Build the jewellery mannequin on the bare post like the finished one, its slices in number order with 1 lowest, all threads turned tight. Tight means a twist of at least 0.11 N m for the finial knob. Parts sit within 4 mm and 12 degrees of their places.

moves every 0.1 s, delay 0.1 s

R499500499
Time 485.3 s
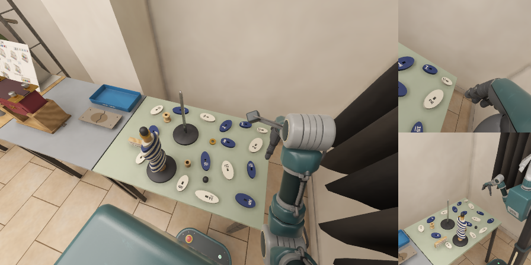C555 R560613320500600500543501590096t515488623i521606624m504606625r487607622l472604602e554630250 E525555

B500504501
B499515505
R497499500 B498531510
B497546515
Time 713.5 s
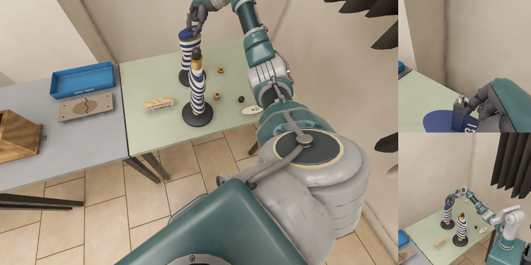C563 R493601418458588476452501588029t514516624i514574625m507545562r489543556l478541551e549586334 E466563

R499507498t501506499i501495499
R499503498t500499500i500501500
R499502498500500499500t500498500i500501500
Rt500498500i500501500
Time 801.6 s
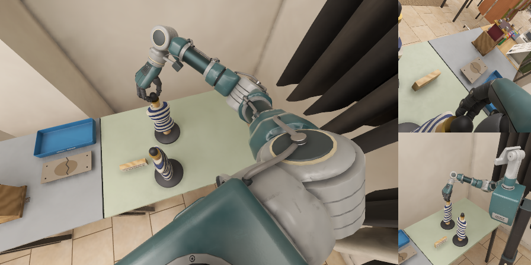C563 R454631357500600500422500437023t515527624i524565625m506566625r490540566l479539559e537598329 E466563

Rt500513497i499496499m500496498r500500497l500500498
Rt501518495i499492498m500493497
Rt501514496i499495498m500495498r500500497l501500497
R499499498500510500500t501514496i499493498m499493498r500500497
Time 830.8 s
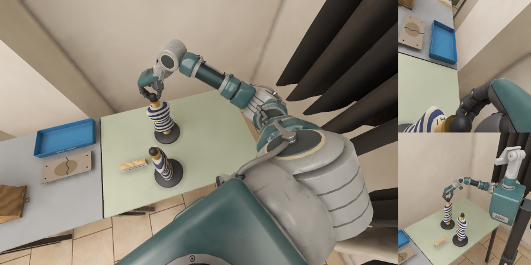C563 R454631357499600500402499521020t513529624i523565625m507564624r490541557l479541551e550604323 E466563

R499499497500519500500l500501500
R499499497500519500500t506509498i499496499
R499499497500515500500t507510498i499495499m499498499
R499500497500510500500
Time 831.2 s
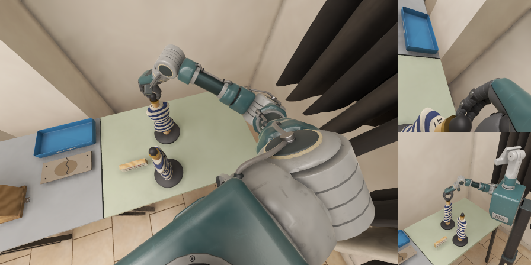C563 R454631357499600500411499546020t512529624i523565625m507565624r490543556l478542551e550606320 E466563

R499500497500507500500
R499500497500507499500t508509498
R499500497500507499500
R498499497500507500500t508508498
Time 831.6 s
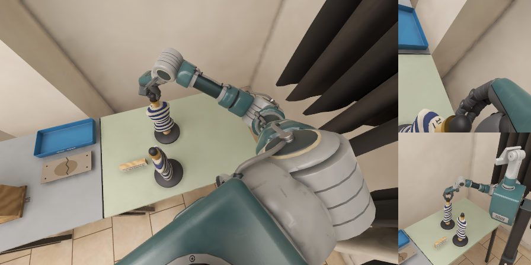C563 R454631357499600501417499556020t512530624i524565625m506564624r490543556l478542551e550608319 E466563

R498500497500506500500m500499500
R500499498500499500500
Ri499496499
hold
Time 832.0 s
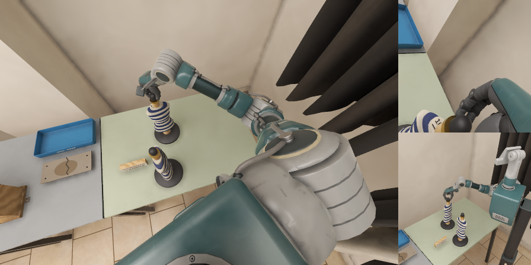C563 R454631357499600501419498558020t512530624i524565626m506564624r490543556l478542551e549609319 E466563

hold
hold
R499499498500495500500t506506499
R499499498500490500500t503503500i500498500m500499500
R499499498500487500500t500499500i500501500m500501500
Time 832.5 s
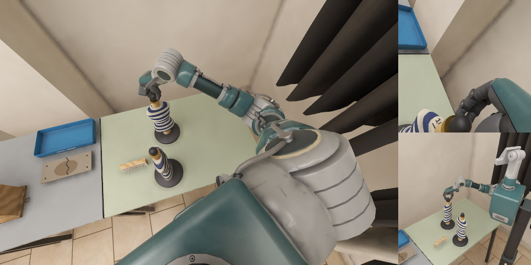C563 R455631357499600501416499554020t513529624i524566626m506564624r490543556l478542551e550608319 E466563

R500499498500488500500
R500499498501492500500t500498500i500502500m500503500
R500497498501496500500t500498500i500503500m500503500
R499489497t500495500i500505500m500505500
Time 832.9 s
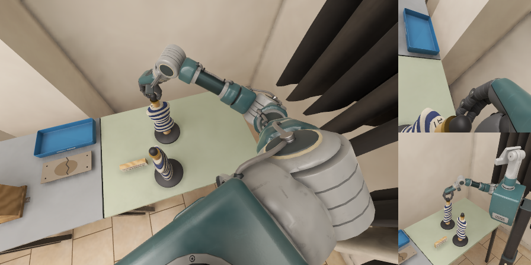C563 R454631357498600501409498541024t512527624i524567626m506566624r490543556l478542551e551606321 E466563

R496480495t501490500i500510500m500510501r500498503l500499501
R489471486t502490500i500509500m500510501r500498506l501497504
R482467477499501500500r500499504l501498506
R483470470r500500503l500499504
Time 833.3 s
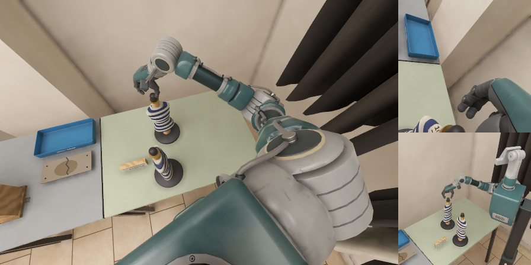C563 R452623354498600501409498541044t514518624i524577626m506576625r490541560l479540554e549604322 E466563

R490477468500502499500t501498500r500500502l500500503
R508483470500503499500
R524485474500503500500r500500502l500500502
R533487478500500500500r500500502
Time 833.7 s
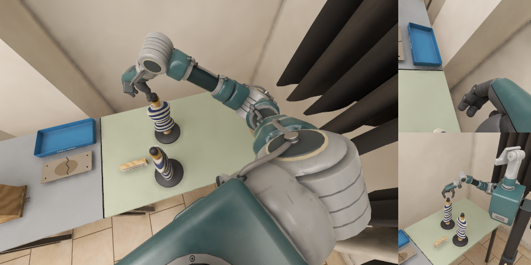C563 R451613342499600501410499544048t515515624i524578626m506578625r490541563l478540558e545604324 E466563

R532488480500497500500r500500502
R524491483500496500500r500500502l501500501
R515494486
R507497491l501499501
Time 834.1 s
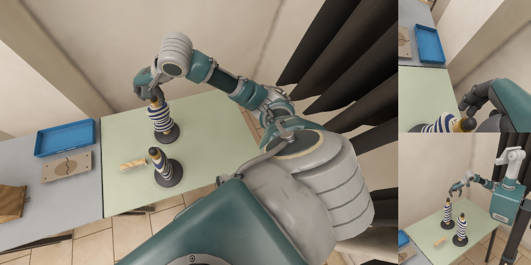C563 R462609336498600501409498541048t515515624i524578626m506578625r490541565l478540559e555602323 E466563

hold
hold
hold
hold
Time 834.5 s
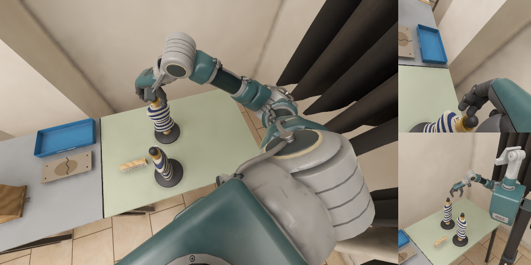C563 R464609334499600501409498541048t515515624i524578626m506578625r490541566l479539560e558602322 E466563

hold
hold
hold
hold
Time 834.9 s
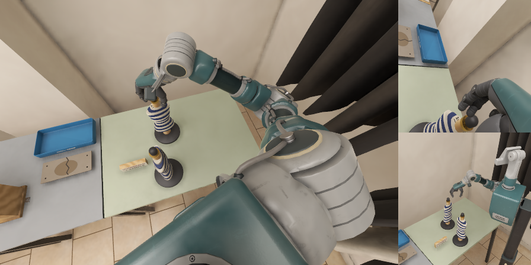C563 R464609334499600501409498541048t515515624i524578626m506578625r490541566l479539560e558602322 E466563

hold
hold
hold
hold
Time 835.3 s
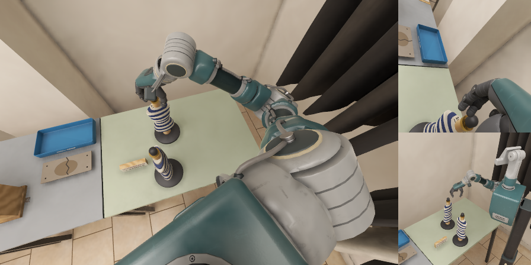C563 R464609334499600501409498541048t515515624i524578626m506578625r490541566l479539560e558602322 E466563

done
